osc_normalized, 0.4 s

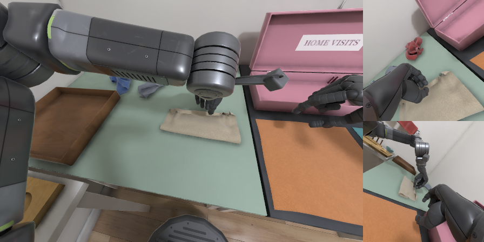R 497 -230 872, 13 48 -87, 22 84 50, 25, tips 15 19 124, 15 75 125, 6 43 74, -10 40 66, -22 39 59. L 540 -5 824, 0 -1 -100, -100 -1 0, 4, tips 16 -38 122, 21 -56 124, 4 -58 124, -12 -61 121, -28 -63 109. Base. Head 12 32. Camera 261 16 1116, 59 17 -79, 19 -98 -7

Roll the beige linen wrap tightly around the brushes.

[0.000, 0.000, 0.000, 0.000, 0.000, 0.000, 0.48, 0.000, 0.000, 0.000, 0.000, 0.000, 0.000, 0.000, 0.000, 0.000, 0.000, 0.000, 0.000, 0.000, 0.000, 0.000, -0.030, 0.115, -0.068, 0.000, 0.000, 0.000, 0.76, -0.010, 0.075, 0.031, 0.003, -0.048, 0.018, 0.000, -0.026, 0.012, 0.000, 0.000, 0.000, 0.000, 0.000, 0.000, 0.000, 0.000, 0.000, 0.000, 0.000]
